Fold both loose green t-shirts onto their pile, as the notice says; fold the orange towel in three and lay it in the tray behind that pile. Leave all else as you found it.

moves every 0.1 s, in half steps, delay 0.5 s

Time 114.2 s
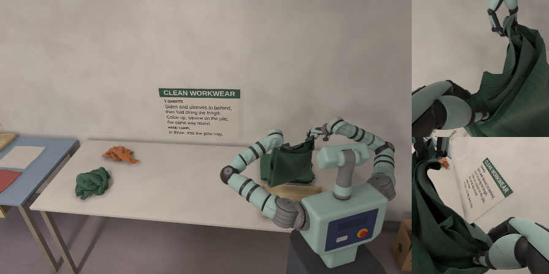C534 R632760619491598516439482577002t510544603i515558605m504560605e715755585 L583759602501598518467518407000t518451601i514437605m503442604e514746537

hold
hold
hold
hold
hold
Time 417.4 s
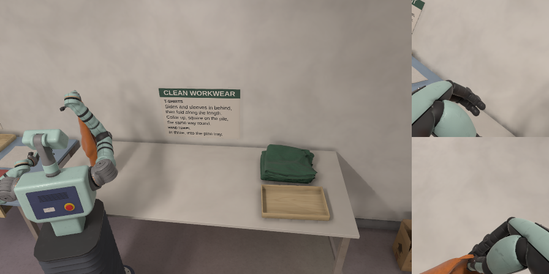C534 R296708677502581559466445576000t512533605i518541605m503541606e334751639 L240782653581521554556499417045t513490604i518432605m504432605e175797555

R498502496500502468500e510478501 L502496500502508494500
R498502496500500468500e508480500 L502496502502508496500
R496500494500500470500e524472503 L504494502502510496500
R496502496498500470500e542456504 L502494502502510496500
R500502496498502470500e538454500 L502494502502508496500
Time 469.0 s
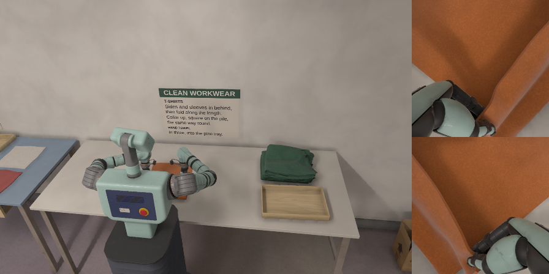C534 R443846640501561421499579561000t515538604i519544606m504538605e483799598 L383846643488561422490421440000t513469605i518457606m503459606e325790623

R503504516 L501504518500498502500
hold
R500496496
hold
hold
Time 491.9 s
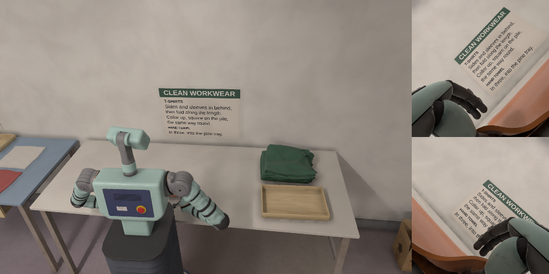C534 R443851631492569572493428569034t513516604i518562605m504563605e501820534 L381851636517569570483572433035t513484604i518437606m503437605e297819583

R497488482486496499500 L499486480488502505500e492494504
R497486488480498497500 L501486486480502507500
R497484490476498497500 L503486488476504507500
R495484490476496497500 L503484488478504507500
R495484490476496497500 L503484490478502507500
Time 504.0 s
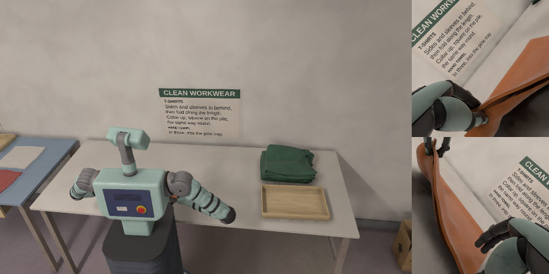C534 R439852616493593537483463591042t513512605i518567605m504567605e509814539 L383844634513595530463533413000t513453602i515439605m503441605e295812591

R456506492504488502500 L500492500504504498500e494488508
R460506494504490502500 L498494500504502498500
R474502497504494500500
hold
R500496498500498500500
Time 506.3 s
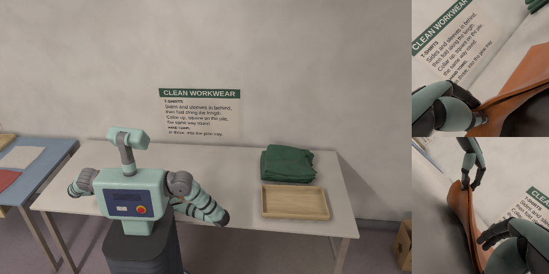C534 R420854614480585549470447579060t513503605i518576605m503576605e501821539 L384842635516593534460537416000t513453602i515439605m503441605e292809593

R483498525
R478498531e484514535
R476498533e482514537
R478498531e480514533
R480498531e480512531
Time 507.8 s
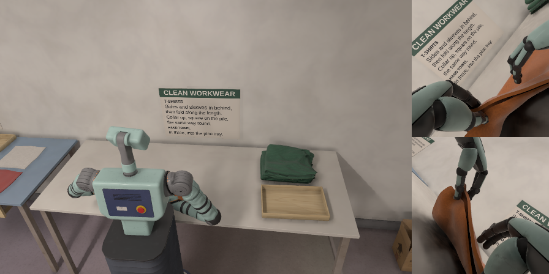C534 R409853633475574562473433569062t513502605i518576605m503577605e489828551 L384843635516593534460537416000t513453602i515439605m503441605e292809593

hold
R510500495500504500500t500502500i500498500m500497500 L500498498
R520500493500506500500t500508500i500492500m500492500 L500498498502498500500
R525500491502506500500t500505500i500497500m500495500 L500498496502496498500
R525500491502504500500t500511500i500493500m500497500 L500500496502496498500
R525500491500504500500t500501500i500498500m500498500 L500500496502496500500
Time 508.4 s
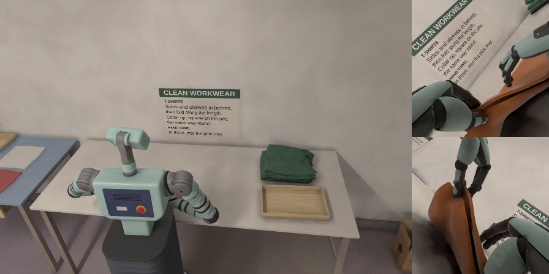C534 R408853636476575562473433570062t513502605i518576605m503577605e487828553 L384842635516593534460537416000t513453602i515439605m503441605e292809593

R523500491500506500500t500504500i500496500m500495500 L500500496502496500500
R523500491500506500500t500503500i500496500m500495500e511496487 L500498496502496498500
R525500491500506500500i500497500m500499500e513494489 L500498496502496498500
R525500491500506500500t501520496i500486498m500494499
R523500491500506500500t500501500i500498500m500498500 L500500498502496500500
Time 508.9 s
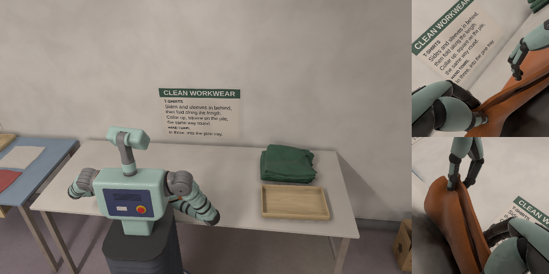C534 R413854635478574563476433570050t513508605i518571605m503571605e489828549 L383843635516592535462539416000t513453602i515439605m503441605e293810591

R522500493502506500500i500501500 L500500496504496500500
R524498495502508500500 L500500496504496498500
R524498495500510500500 L500500496504496498500
R524496495500510500500 L500500496502494500500
R524496495500508500500 L500502496502494500500
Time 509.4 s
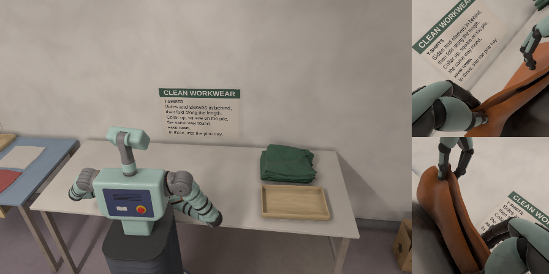C534 R419854633482575564480433572036t513517604i518564605m504566605e492827545 L383843634516592537465540415000t513453602i515439605m503441605e294812590

R522496493500508500500 L498502496504496498500
R522496495500508500500e507496490 L498500494504496498500
R522496495500508500500e507496490 L500498494504496498500
R524496495500508500500e503498486 L500498496504496498500
R524496495500510498500e503498486 L500500496502496500500
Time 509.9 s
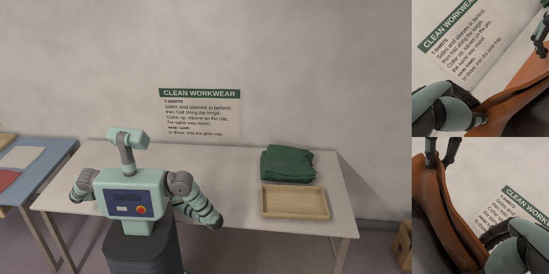C534 R427855632487574566486433573037t513514605i518564605m504564605e493826539 L384844634514590540470543415000t513453602i515439605m503441605e296816587

R524496495502510498500 L500500496502494500500
R522496495502508500500 L500500496504494498500
R512498495
hold
hold
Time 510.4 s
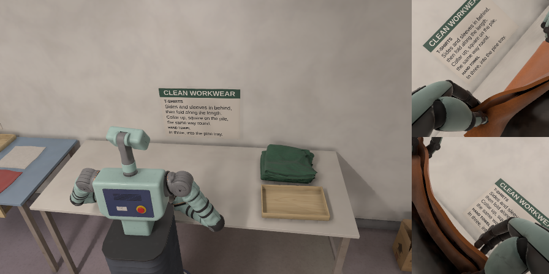C534 R434854631492575566492433574038t513514605i518564605m504564605e495825536 L383845633514589544473546415000t513453602i515439605m503441605e297818584

hold
hold
hold
R500496496t500503500i500497500m500497500
R500498494498500500500t500505500i500495500m500495500
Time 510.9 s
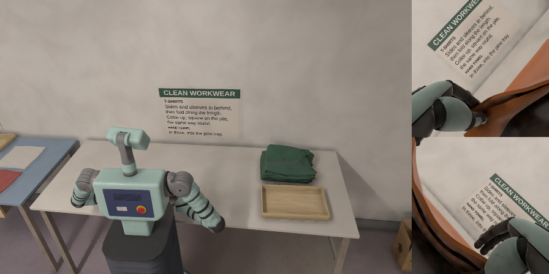C534 R437854630495574567495433574038t513514605i518564605m504564605e495825534 L383845633513588546476547415000t512453602i515439605m503441605e298819583

R500498494t500505500m500495500
R500498494t500505500i500495500m500495500
R500498494t500505500i500495500m500495500
R500498492498500500500t499505500i500495500m500495500
R500498492t499505500i500495500m500495500
R500498494t500505500i500495500m500495500
R500498494t500505500i500495500m500495500
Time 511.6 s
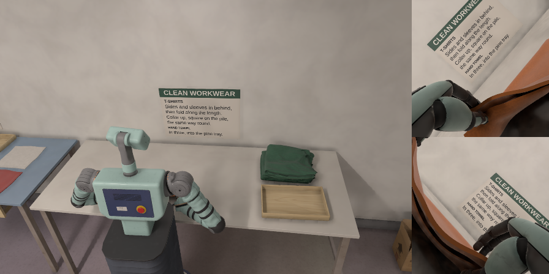C534 R438855629495575566495434575028t513519605i518559605m504559605e495824533 L384845633513588545476547415000t512453602i515439605m503441605e298819583

R500498494498500500500t500506500i500495500m500495500
R500498494t500506500i500495500m500494500
R500496494t500506500i500494500m500494500
R500496492t500507499i500494499m500494499
R500498492498500500500i500492499m500493499
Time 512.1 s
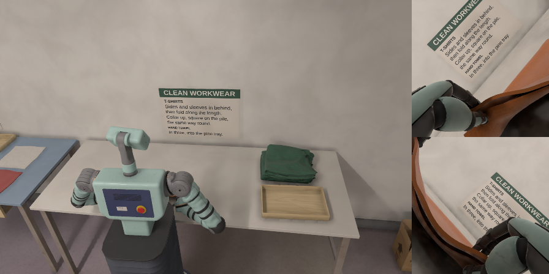C534 R438855628495575565495434575013t513526605i518552605m504552606e495824532 L384845633513588545476547415000t512453602i515439605m503441605e298819583

Rt500504499i500492499m500492499
Ri500494499
Rt501522493i499486495m501492496
Rt504539482i497478489m501487492
Rt506548471i496471482m501483489
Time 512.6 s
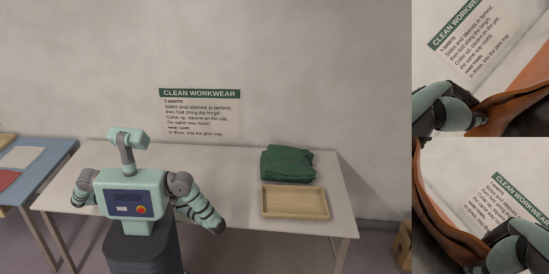C534 R438855626495576565495435576007t513528606i518548606m503547607e496824531 L383845633513588545476547415000t512453602i515439605m503441605e298819583

hold
hold
hold
hold
R502480508496502500500 L500484506498500502500
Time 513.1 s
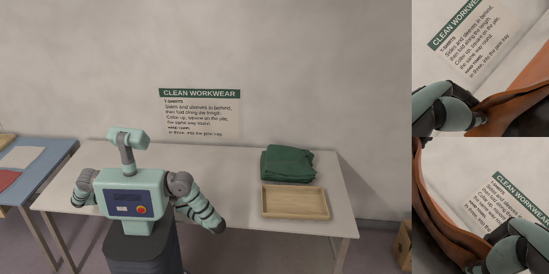C534 R438855626495577564495436577003t513529606i518544606m504545607e496824531 L384845633513588545476547415000t512453602i515439605m503441605e298819583

R503464516490502499500 L501470512496502502500e503490520
R503458520488502499500 L503466516496502500500e503488524
R503458520490502499500 L503466518496502502500e505492522
R503458518490502499500 L503466516496502502500e507494520
R503458518488502499500 L503466514e507492520
R503456518488502499500 L503464514496500500500
R503456520490502499500 L503466516496500502500
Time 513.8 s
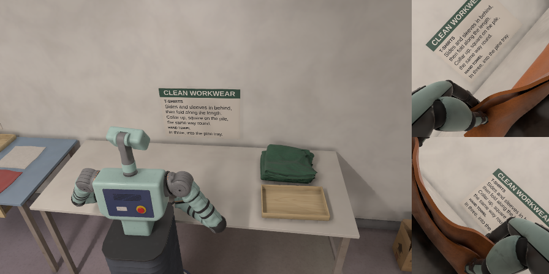C534 R439851629496580560496440580002t513529606i518544606m504545607e496823533 L384842635513589544475545414000t513453602i515439605m503441605e298818585

R503458522488504499500e498500544 L505464522496500502500
R505458524488504499500 L504460528494500502500
R505460524488502499500 L504460530494500502500
R505460524488502499500 L504460528494500502500
R503458524490502499500 L504458528494500502500e516482535
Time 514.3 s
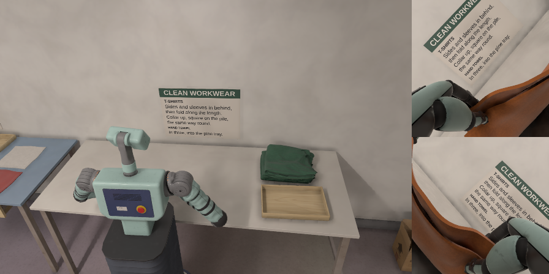C534 R440840634497586551497448586002t512529606i518544606m504545607e498823542 L385833639512591539474541413000t513453602i515439605m503441605e300816591

R503458524490502499500 L504458530494500502500e516480537
R505458526488502499500 L504460530494500502500e518480535
R505458524488502499500 L504460528496500502500
R503456518490502499500 L503458522496500502500
R501454512492502500500 L503456514496500502500
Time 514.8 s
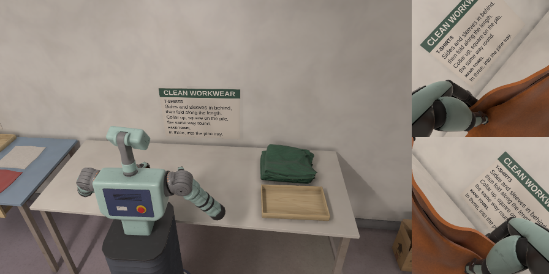C534 R441829642499591541499459591002t512529606i518544606m504545607e495823557 L386822648510594533472535410000t513453602i515439605m503441605e305812601

R501454510494502500500 L501454512496498502500
R501454512494502500500 L501454514496498502500
R501454512492502500500e477488549 L503454514
R501456510492502500500 L503458512498500502500
R500472506 L502474506
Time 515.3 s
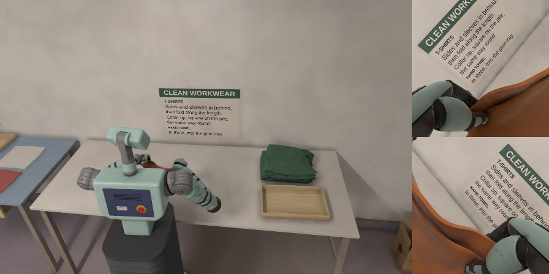C534 R442818648500595531500469595002t512529606i518544606m504545607e489823570 L387812655509596528471529409000t513453602i515439605m503441605e310807609

hold
L498494496
hold
hold
hold
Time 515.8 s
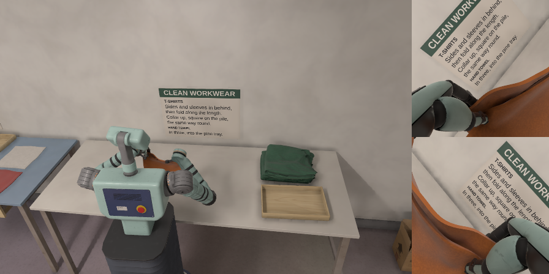C534 R442808651500597526502474597002t512529606i518544606m504545607e484821579 L388802659507596525472526408000t513453602i515439605m503441605e314803614

L500498498498500500500
L500498498
hold
hold
hold
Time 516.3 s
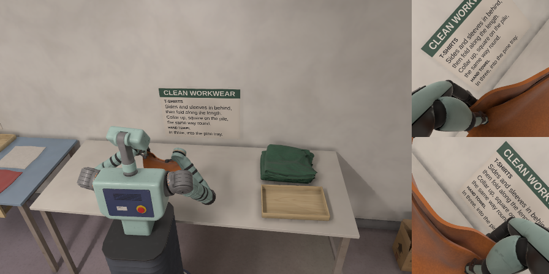C534 R442808651500597526502474597002t512529606i518544606m504545607e483820580 L388802659507596525472526408000t513453602i515439605m503441605e314802615

hold
hold
hold
hold
hold
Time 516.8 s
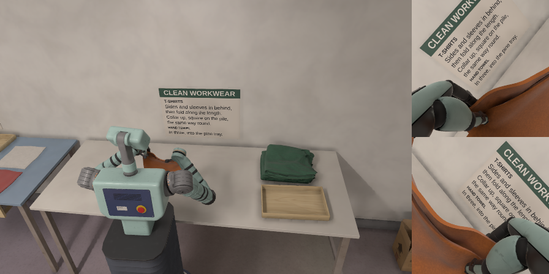C534 R442808651500597526502474597002t512529606i518544606m504545607e483820580 L388802659507597525472526408000t513453602i515439605m503441605e314802615

hold
hold
hold
hold
hold
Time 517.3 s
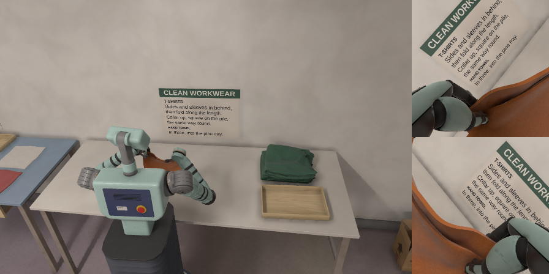C534 R442808651500597526502474597002t512529606i518544606m504545607e483820580 L388802659507597525472526408000t513453602i515439605m503441605e314802615

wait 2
B499496500
B498490500
B498485501
B497479501
B495473500
B495468500
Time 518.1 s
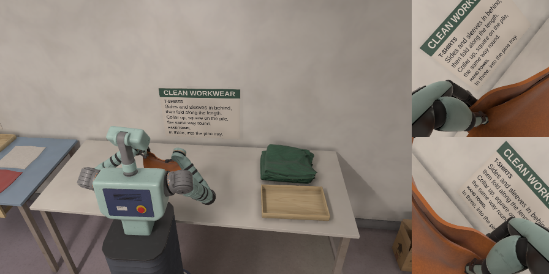C534 R442808651500597526502474597002t512529606i518544606m504545607e483820580 L388802659507597525472526408000t513453602i515439605m503441605e314802615

B494464501
B493459501
B492454501
B492450501
B491446501
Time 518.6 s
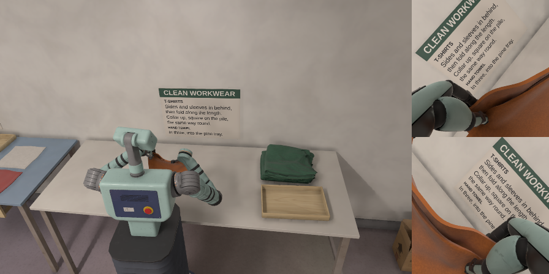C534 R455808647500597526502474597002t512529606i518544606m504545607e496821577 L400802655507597525472526408000t513453602i515439605m503441605e327802612

B490442501
B490439501
B489436501
B489434501
B489432501
